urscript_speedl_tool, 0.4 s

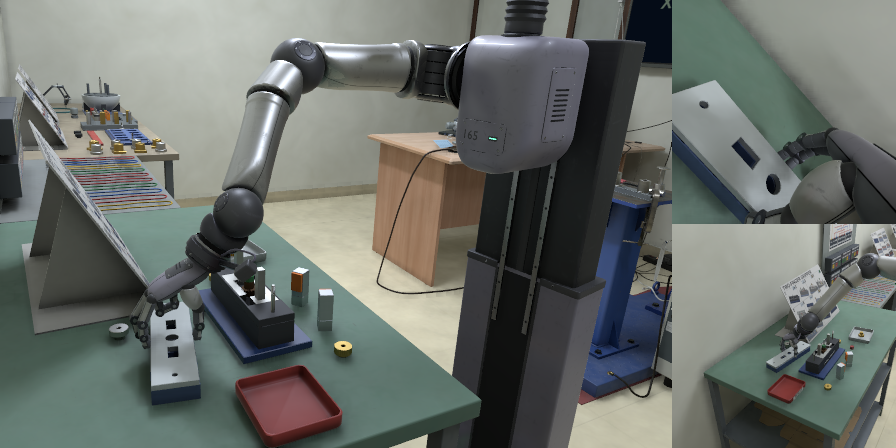R -214 403 690, 0 100 0, -95 0 -31, 55, tips 13 6 105, 20 73 105, 5 73 105, -8 36 47. Base. Camera 436, 2 31 95, 100 -5 0

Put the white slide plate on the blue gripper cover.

speedl(in_tool([0.000, 0.001, -0.001, 0.00, 0.00, 0.00]), a=5)
rq_move(25)
set_thumb([0.000, -0.026, 0.000])
set_index([0.000, 0.022, 0.000])
set_middle([0.000, 0.022, 0.000])
set_ring([0.000, -0.003, 0.008])
set_base([0.000, 0.000, 0.000])
